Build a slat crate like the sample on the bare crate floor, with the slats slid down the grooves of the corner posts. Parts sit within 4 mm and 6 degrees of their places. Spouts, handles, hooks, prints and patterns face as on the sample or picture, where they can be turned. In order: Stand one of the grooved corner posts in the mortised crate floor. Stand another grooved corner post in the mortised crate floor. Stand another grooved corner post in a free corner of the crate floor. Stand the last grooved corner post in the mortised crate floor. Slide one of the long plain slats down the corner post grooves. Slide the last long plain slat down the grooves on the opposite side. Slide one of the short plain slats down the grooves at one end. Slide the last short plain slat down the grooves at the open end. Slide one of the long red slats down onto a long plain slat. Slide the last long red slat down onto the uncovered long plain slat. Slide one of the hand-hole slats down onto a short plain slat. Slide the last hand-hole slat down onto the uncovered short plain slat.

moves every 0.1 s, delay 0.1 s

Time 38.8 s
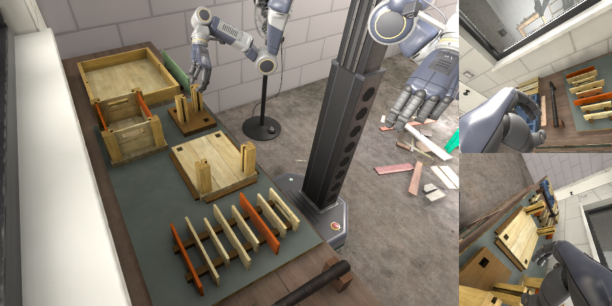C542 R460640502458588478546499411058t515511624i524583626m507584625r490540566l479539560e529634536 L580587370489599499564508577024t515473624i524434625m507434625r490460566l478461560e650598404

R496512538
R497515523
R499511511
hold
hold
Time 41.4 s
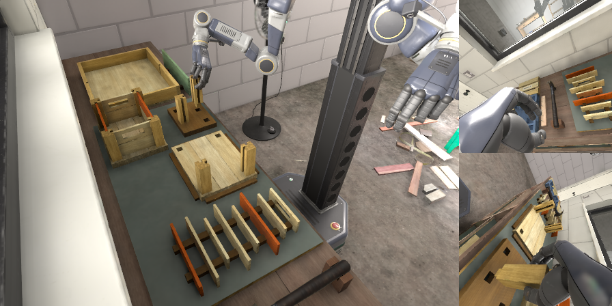C542 R461645508458588478547500412031t515522624i524568625m506568625r490540562l479540556e532635535 L579587371489599499564508577024t515473624i524434625m507434625r490460566l478461560e650598404

R523497457r500500497l501501498
R524500457499499501500
R524502457r500500497l500500498
R523504457499499500500
R522505459r499501498l499500498
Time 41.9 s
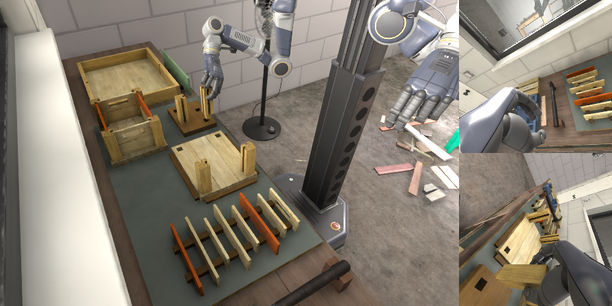C542 R474646484458588477548500412031t515522624i524568625m506568625r491540558l479541553e544636530 L580587370489599499564508577024t515473624i524434625m507434625r490460566l478461560e650598404

R520506462500499500500
R515510472
R510511484499499500500t501515497r500501499l500501499
R505507494
hold
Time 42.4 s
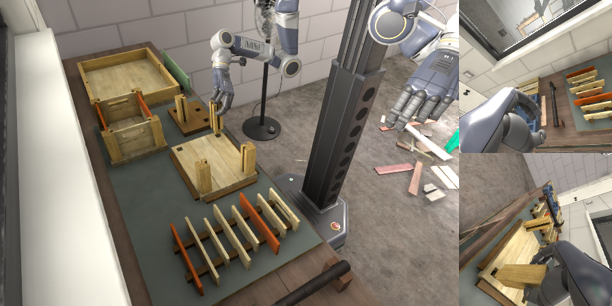C542 R482650470458588476550500413031t515522624i524568625m506568625r490541557l478541551e550635530 L580587370489599499564508577024t515473624i524434625m507434625r490460566l478461560e650598404

Rr500501499
hold
R500500501
R500502500502501500500
R501504500503502500500
R501505500
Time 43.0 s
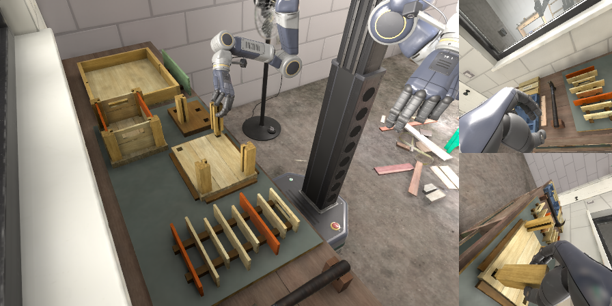C542 R482652470458588479548502413031t515522624i524568625m506568625r490542556l478542551e550635530 L580587370489599499564508577024t515473624i524434625m507434625r490460566l478461560e650598404

R501505501
R501506501
R500506502
R500506502
R500507502
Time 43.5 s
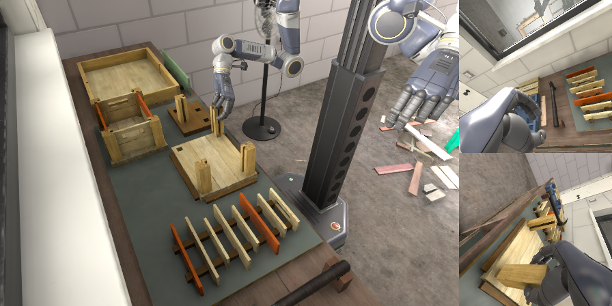C542 R482654470458588479548502412031t514522624i524567625m506568625r490542556l478542551e552635530 L580587370489599499564508577024t515473624i524434625m507434625r490460566l478461560e650598404

R500507501
R500506501501500499500
hold
hold
R499509502
R499514502
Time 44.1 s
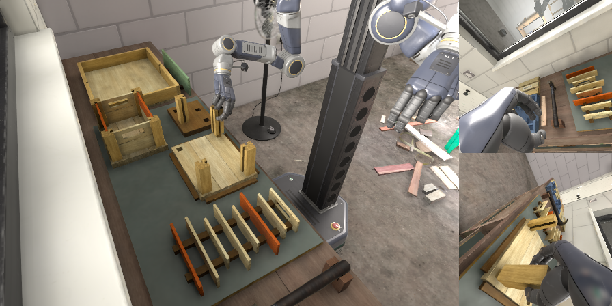C542 R482655470458588479548502412031t513522624i524567625m506568625r490542556l478542551e552635530 L580587370489599499564508577024t515473624i524434625m507434625r490460566l478461560e650598404

R499516502501501499500t505515497r500501500
R500518503t504514497i499492498
R499521504501501498500
R498524504e508500495
R498525504502501498500
